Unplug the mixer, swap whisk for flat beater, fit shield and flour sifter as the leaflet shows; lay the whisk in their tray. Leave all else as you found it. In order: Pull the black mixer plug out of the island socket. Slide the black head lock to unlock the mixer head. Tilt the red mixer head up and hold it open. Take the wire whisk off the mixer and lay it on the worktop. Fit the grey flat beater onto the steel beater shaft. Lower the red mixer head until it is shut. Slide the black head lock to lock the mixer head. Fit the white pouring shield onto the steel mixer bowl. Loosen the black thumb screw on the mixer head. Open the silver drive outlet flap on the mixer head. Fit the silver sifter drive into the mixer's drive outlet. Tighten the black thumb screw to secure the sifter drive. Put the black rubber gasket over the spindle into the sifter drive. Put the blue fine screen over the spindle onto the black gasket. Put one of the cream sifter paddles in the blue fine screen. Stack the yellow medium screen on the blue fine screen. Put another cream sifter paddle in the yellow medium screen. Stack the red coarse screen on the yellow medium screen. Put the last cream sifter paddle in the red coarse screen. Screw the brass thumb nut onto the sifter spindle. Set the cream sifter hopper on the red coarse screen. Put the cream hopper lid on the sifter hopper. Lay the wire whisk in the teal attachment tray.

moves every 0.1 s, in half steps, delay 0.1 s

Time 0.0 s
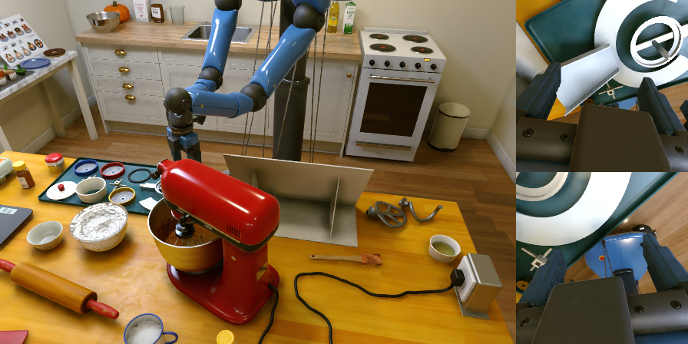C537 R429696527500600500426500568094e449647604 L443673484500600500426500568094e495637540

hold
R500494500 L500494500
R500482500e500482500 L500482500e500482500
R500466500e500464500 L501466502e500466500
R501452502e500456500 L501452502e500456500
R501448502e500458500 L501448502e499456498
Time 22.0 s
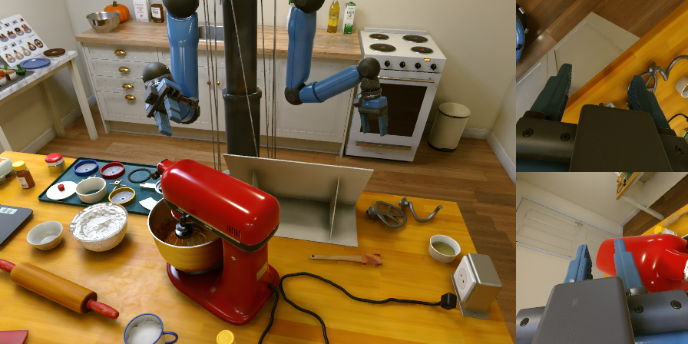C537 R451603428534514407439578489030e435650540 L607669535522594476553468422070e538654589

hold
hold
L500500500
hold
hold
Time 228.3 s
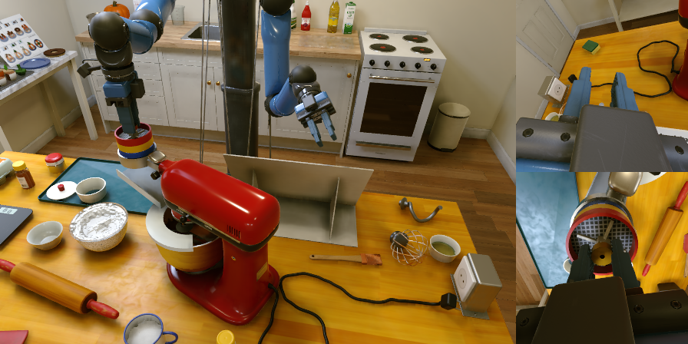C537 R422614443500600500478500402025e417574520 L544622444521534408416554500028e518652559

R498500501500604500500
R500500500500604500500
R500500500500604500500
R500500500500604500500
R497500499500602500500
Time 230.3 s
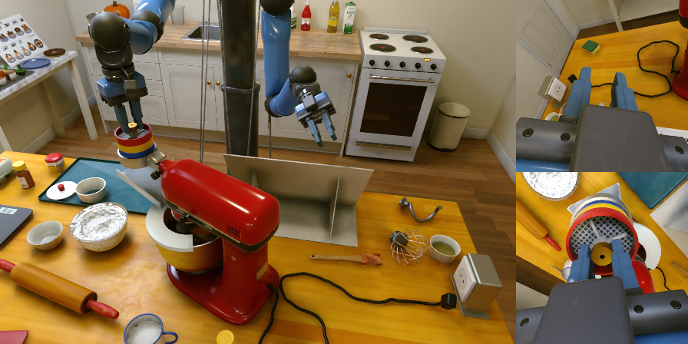C537 R422614443500600500583500556025e417574520 L544622444521534408416554500028e518652558

R498500501500520500500
hold
hold
R496500502500500500510
R496500502500500500506
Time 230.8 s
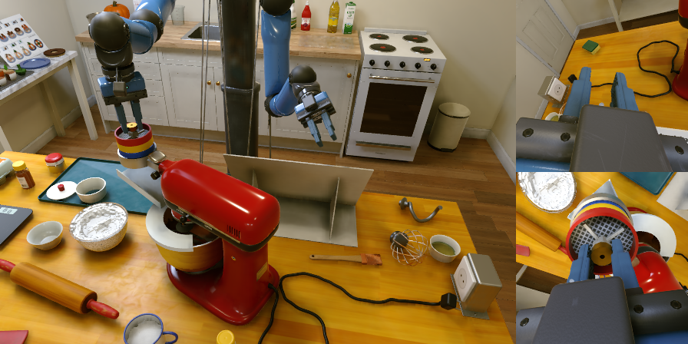C537 R422614443500600500588500548025e417574520 L544622444521534408416554500028e518652559

hold
hold
R498500501500488500500
R501500502500450500500
R503498501500414500500
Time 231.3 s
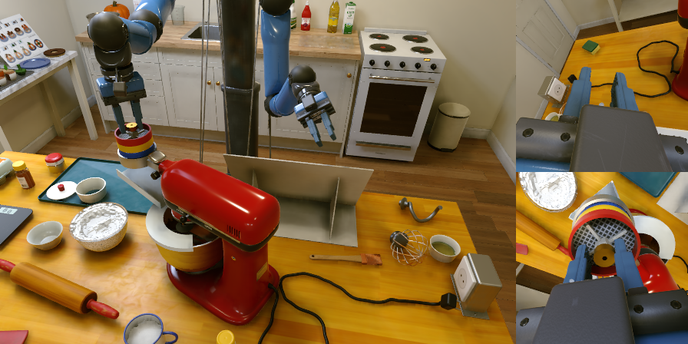C537 R422614443500600500578500562031e417574521 L544622444521534408416554501028e518652558

R503498501500400500500
R502498499500398500500
R500500500500396500500
R498498501500396500500
R498500501500398500500
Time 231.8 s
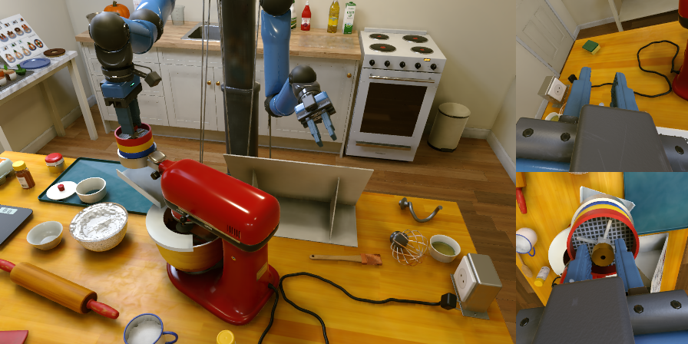C537 R422614443500600500493500600031e417573520 L544622444521534408416554500028e518652559

R500500500500396500500
R501500502500396500500
R501498502500398500500
R501498502500398500500
R500498500500396500500
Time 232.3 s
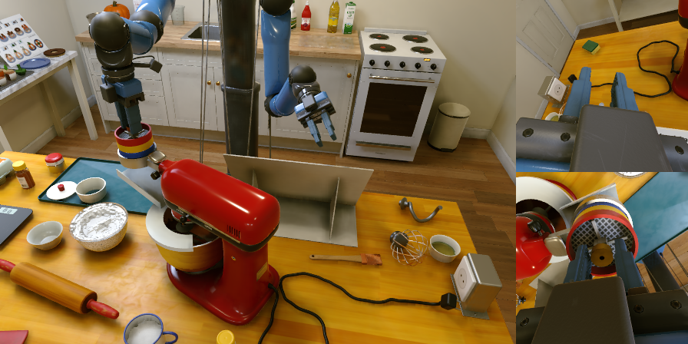C537 R422614443500600500414500550031e417574521 L544622444521534408416554500028e518652559

R500500500500396500500
R500500500500396500500
R499500503500396500500
R499500503500408500500
R500500500500446500500
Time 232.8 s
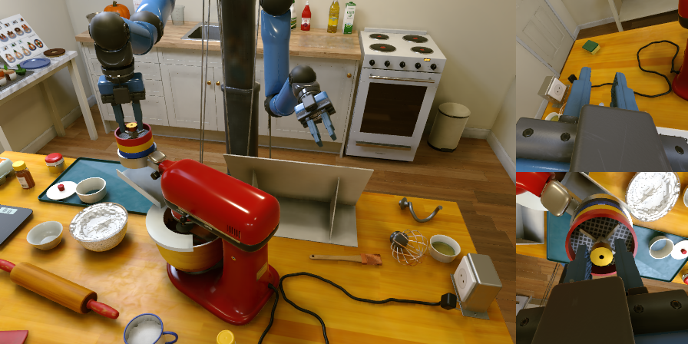C537 R422614443500600500409500458031e417575521 L544622444521534408416554500028e518652559

R500498500500482500500
hold
hold
R500500500500500500469
hold
hold
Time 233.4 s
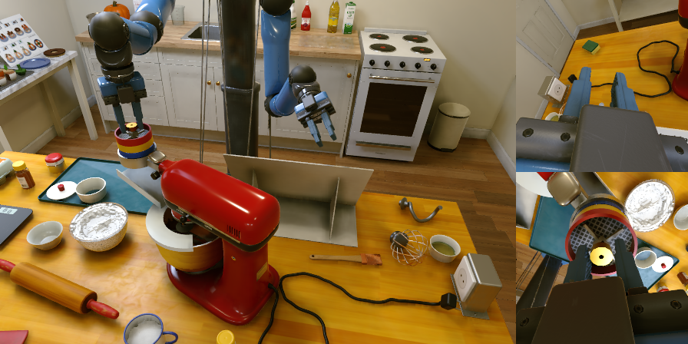C537 R422614443500600500413500451031e417574521 L544622444521534408416554500028e518652559

hold
hold
hold
R498498501500512500500
R498498501500550500500
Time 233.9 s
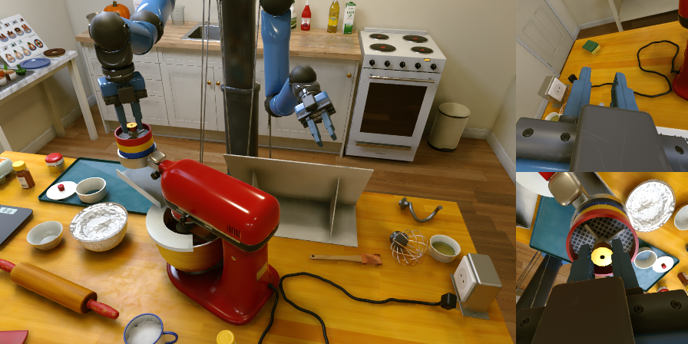C537 R422614443500600500412500452025e417574521 L544622444521534408416554500028e518652559

R498500501500586500500
R498500501500602500500
R498500501500606500500
R498500501500606500500
R498500501500606500500
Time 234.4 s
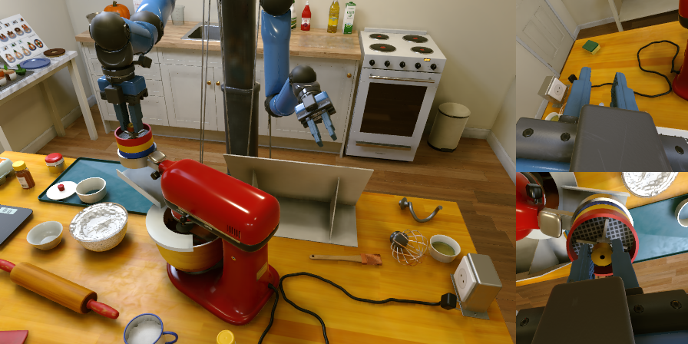C537 R422614443500600500409500542025e417575521 L544622444521534408416554500028e518652559

R497500499500606500500
R497500499500598500500
R497500499500572500500
R498500501500548500500
R498500501500536500500
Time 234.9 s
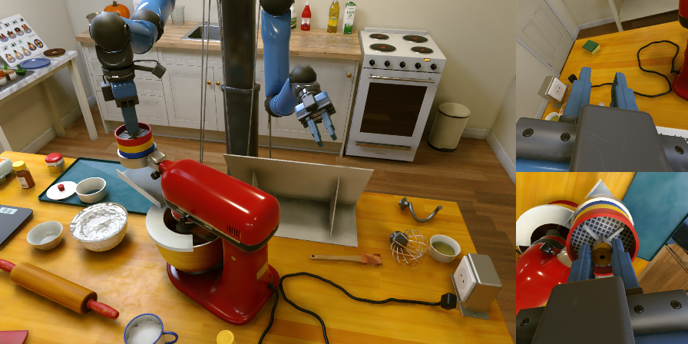C537 R422614443500600500461500592025e417573520 L544622445521534408416554500028e518652559

R498500501500534500500
R498500501500534500500
R498500501500534500500
R498500501500534500500
R498500501500534500500
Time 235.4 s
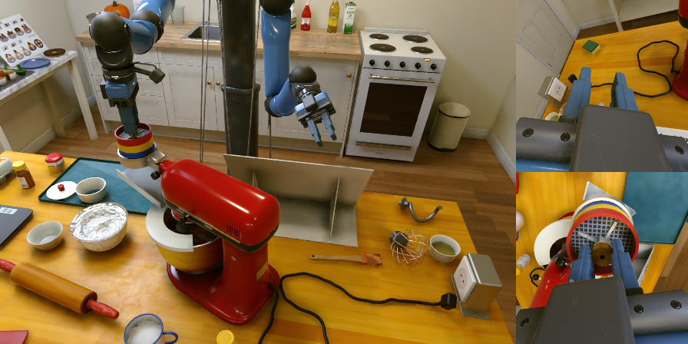C537 R422614443500600500496500600025e417573520 L544622444521534408416554500028e518652559

R498500501500534500500
R498500501500532500500
R498500501500524500500
R498500501500516500500
R498500501498512501500
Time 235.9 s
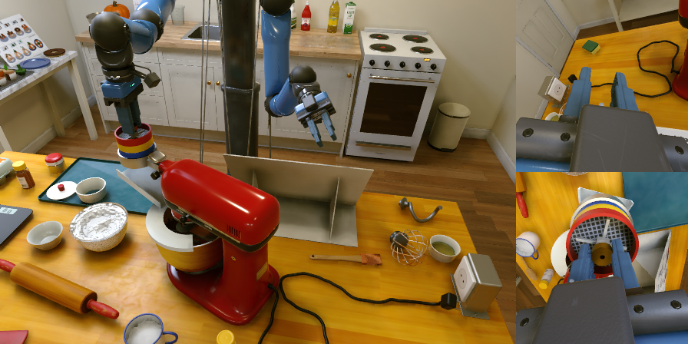C537 R422614443500600501520499598025e417573520 L544622444521534408416554500028e518652559

R498500501498512501500
R498500501500512500500
R498500501500514500500
R498500501500524500500
R498500501500530500500
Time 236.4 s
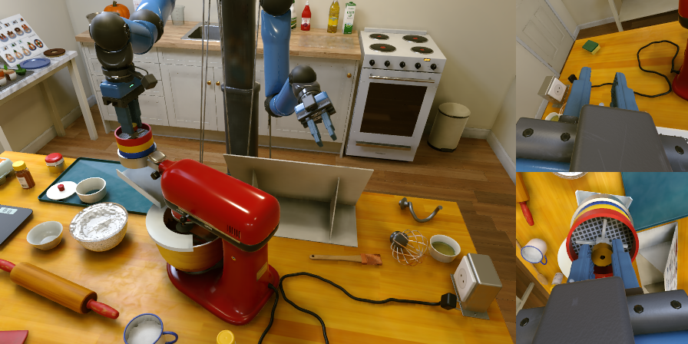C537 R422614443500600500534500594025e417573520 L544622444521534408416554500028e518652559

R500500500500492500500
hold
hold
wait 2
R500500500500502500500
R500500500500506500500
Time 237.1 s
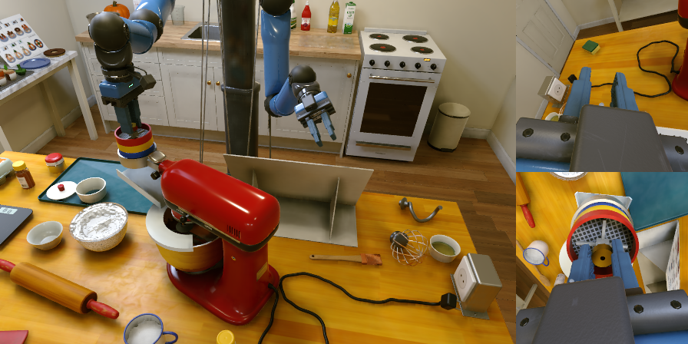C537 R422614443500600500532500595025e417573520 L544622444521534408416554500028e518652559

R502500499500506500500
hold
hold
R500500500500516500500
R500500500500530500500
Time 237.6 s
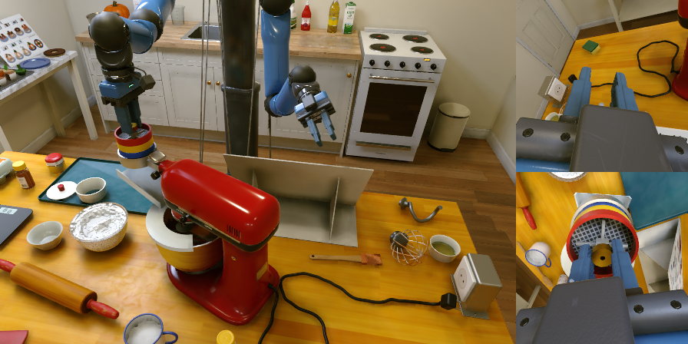C537 R422614443500600500538500592025e417573520 L544622445521534408416554500028e518652559

R500500500500534500500
R500500500500534500500
R500500500500534500500
R500500500500536500500
R500500500500538500500
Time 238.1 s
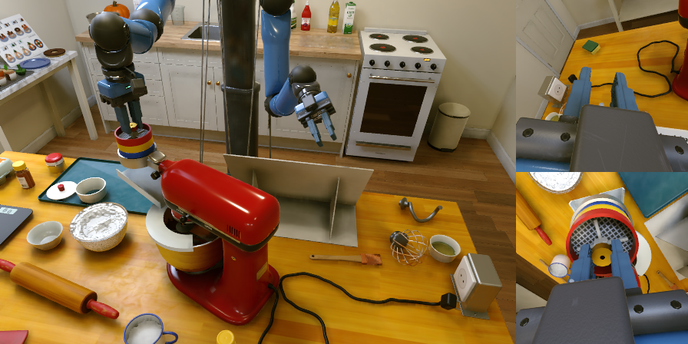C537 R422614443500600501562500578024e417573520 L544622444521534408416554500028e518652559

R500500500500492500500
hold
hold
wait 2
R498500501500504500500
R498500501500508500500
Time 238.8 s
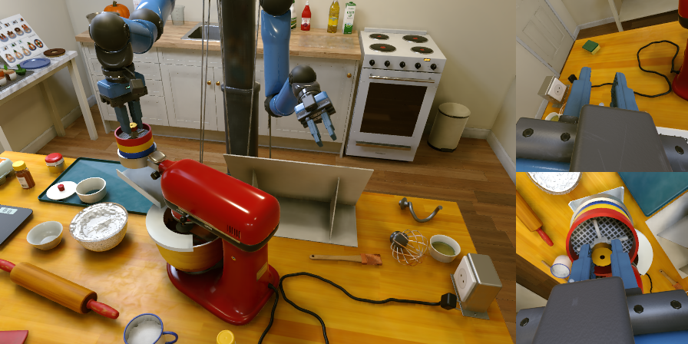C537 R422614443500600501562500578024e417573520 L544622444521534408416554500028e518652559

hold
R500500500500506500500
hold
hold
hold
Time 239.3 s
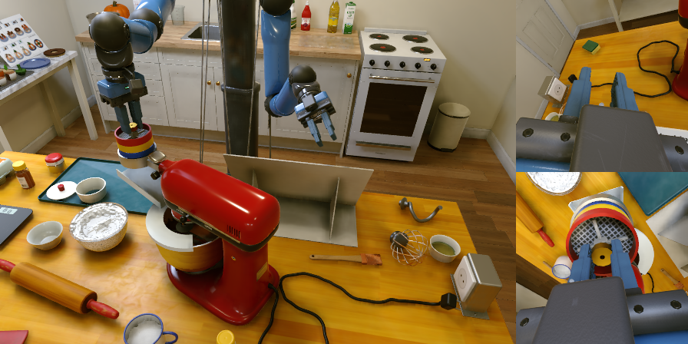C537 R422614443500600501563500577024e417573520 L544622444521534408416554500028e518652559

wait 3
R500500500500506500530
hold
R500500500500504500500
hold
hold
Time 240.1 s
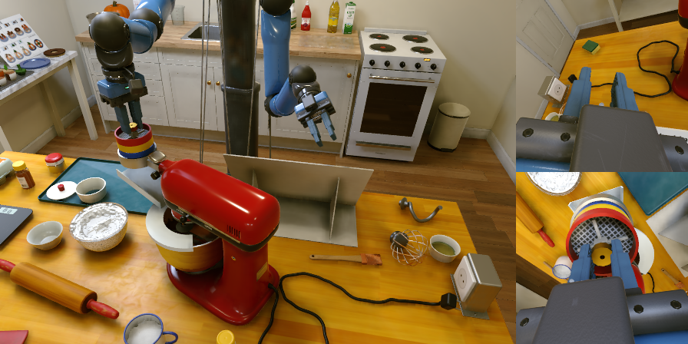C537 R422614443500600501564500577036e417573520 L544622444521534408416554500028e518652559

hold
hold
hold
R500488500
R500466500500498500500
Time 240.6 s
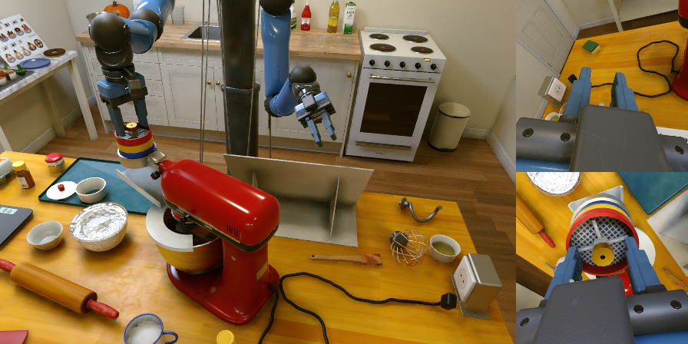C537 R422614443500600501565499576054e417572520 L544622444521534408416554500028e518652558

R483458501500478500500
R455470502499442498500
R426500506503422497500
R404540514505420498500
R397570519505426498500
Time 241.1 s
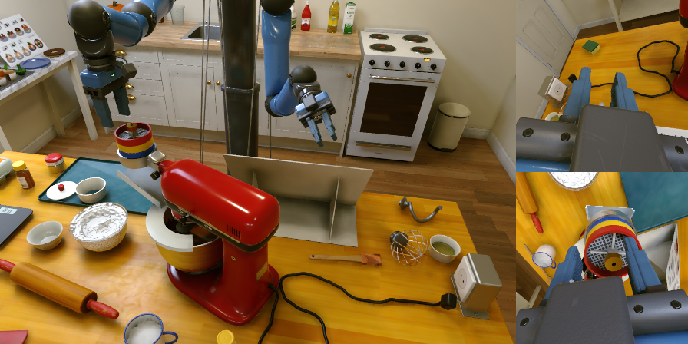C537 R408611444501600503519497598054e409571520 L544622445521534408416554500028e518652559

R404588525507434497500
R415594531505438496500
R427596539503440497500
R434598544503442497500
R437598550503444497500
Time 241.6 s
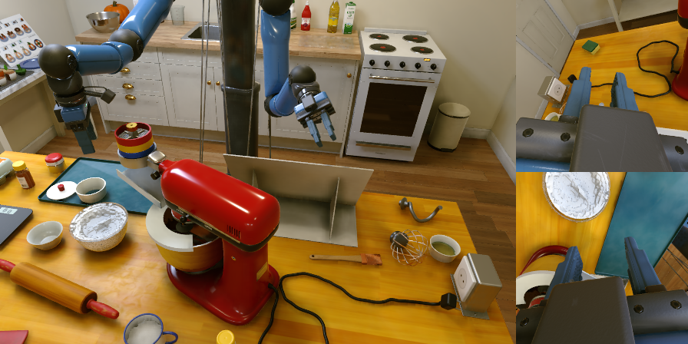C537 R385637453502600508461494592054e397593526 L544622444521534408416554501028e518652558

R438598558500446496500
R441596564498446496500
R441594570498444496500
R446590574498444496500
R447588578498444496500
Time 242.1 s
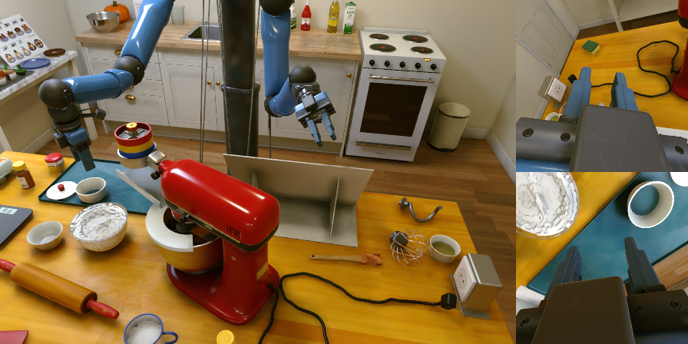C537 R368663470502600507420497560054e390618541 L544622444521534408416554501028e518652558

R450588579497444497500
R453590578495440498500
R458596573495436498500
R469586558494442501500
R482566534492454501500
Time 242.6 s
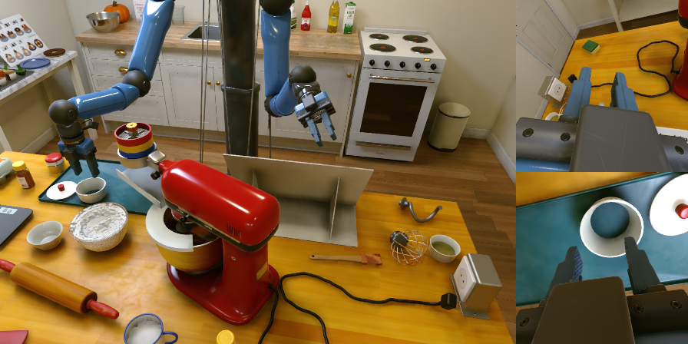C537 R356688490501600503400500508054e389636560 L544622445521534408416554501028e518652558

R493540514494470501500
hold
R500500500498498501500
hold
R500500500
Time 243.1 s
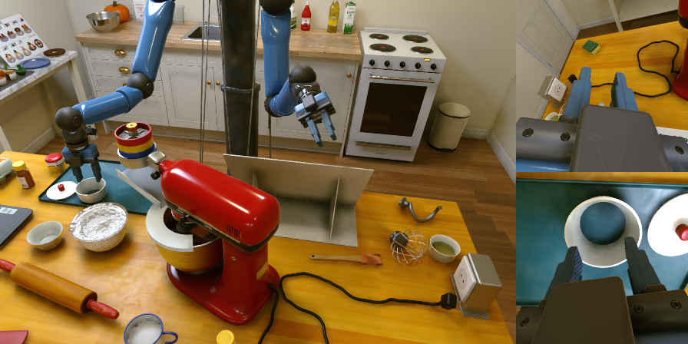C537 R355693491500600500400500494054e389638564 L544622444521534408416554500028e518652559

R499508498
R497524493500498500500
R497538493
R498542495
R498534496
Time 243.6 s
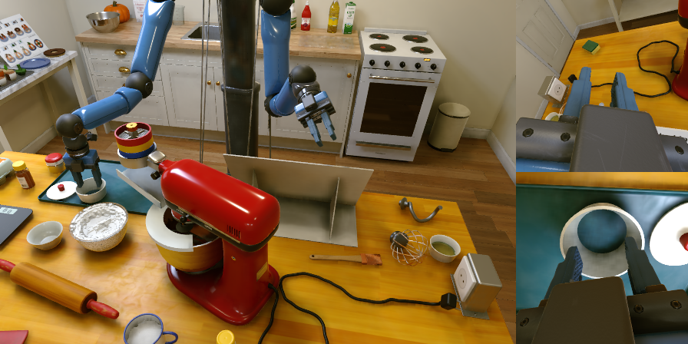C537 R355699490500600500400500494054e389637563 L544622444521534408416554500028e518652559

R500520500
R501508502
R501504502
hold
hold
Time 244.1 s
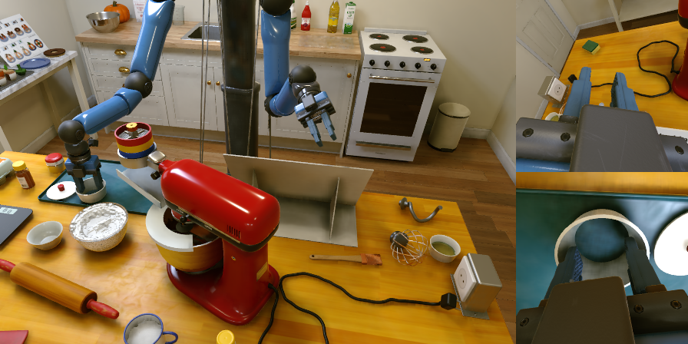C537 R355704490500600500400500494054e388637562 L544622444521534408416554500028e518652559

hold
R500498500500500500509
hold
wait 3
R500500500
R500488500
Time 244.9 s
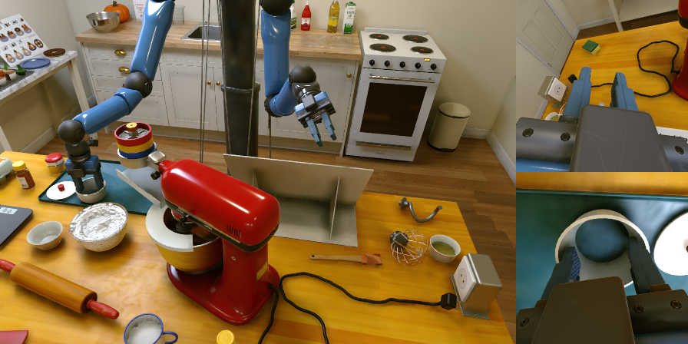C537 R355704490500600500400500494059e388637562 L544622444521534408416554500028e518652559

R500468500
R504440494504500498500
R510412483507502497500
R518396466508502494500
R527394447506500493500
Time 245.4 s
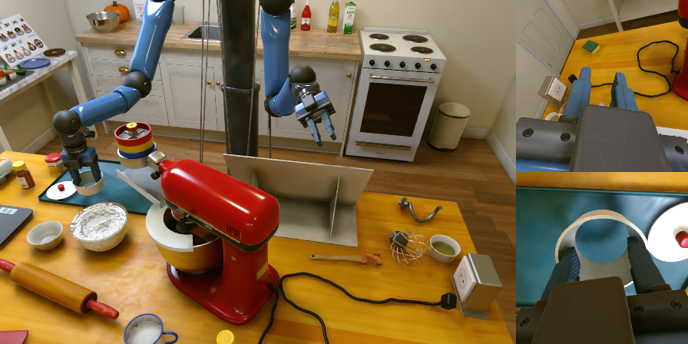C537 R356688487502600503400502495059e388633557 L544622445521534408416554500028e518652559

R532396433504500494500
R536398429502500495500
R540400428498498496500
R541402429498498496500
R542402431
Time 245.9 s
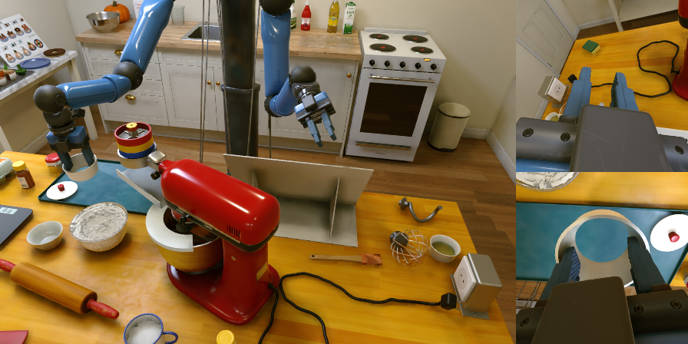C537 R366661469506600504400507494060e388614539 L544622444521534408416554500028e518652559

R544400437497500499500
R548398440497500497500
R549398443497500497500
R552396449495500498500
R555396456495500498500
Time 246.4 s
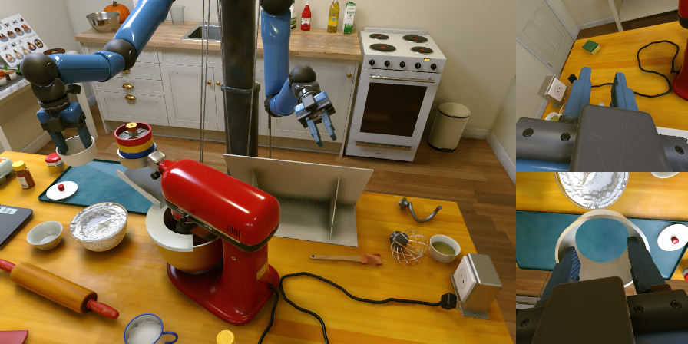C537 R379633452508600503401509494060e392590526 L544622444521534408416554500028e518652559

R564396461495500498500
R570398467496500500500
R578406474496500500500
R591416479496500502500
R603438485498498505500
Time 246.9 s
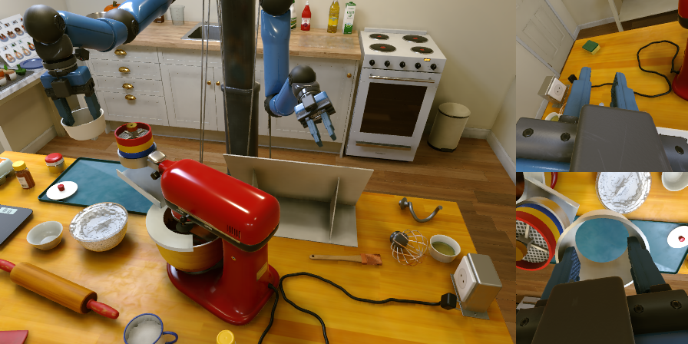C537 R398606443509600498401509493060e403568520 L544622444521534408416554500028e518652559

R613464494500498509500
R597492501502500510500
R565514504502502510500
R530518504503502507500
R508512503
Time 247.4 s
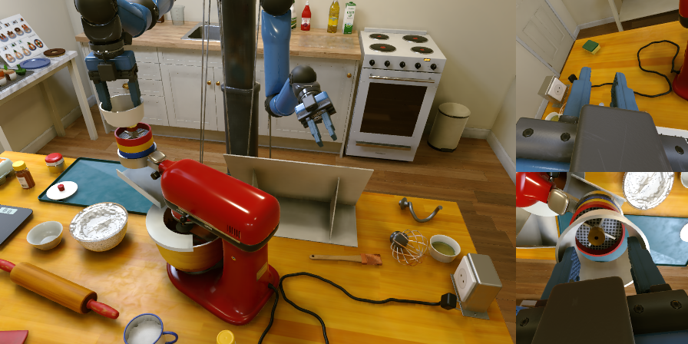C537 R422602443500600499400500493060e417564520 L545622444521534408416554500028e518652559

R498502501500500500500
hold
hold
hold
hold
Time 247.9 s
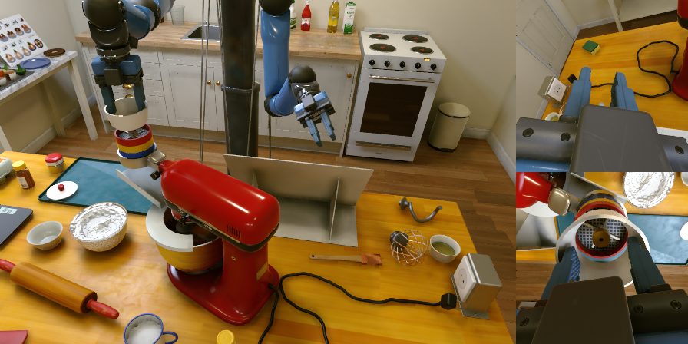C537 R422603443500600500400500494060e417564520 L544622444521534408416554500028e518652558

R503498501
R501498502
hold
hold
hold
